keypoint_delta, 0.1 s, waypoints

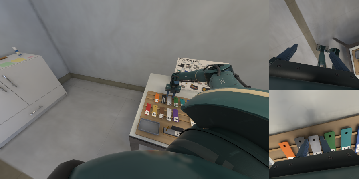R 318 577 565, 1 100 -1, 96 -1 -30, 39. L -493 212 33, 0 100 0, 82 0 57, 110. Base. Head -35 41. Camera 612, 0 66 75, 100 0 0

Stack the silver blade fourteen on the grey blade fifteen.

R500504500500499500500499500 L500500500 B500500500 E503499
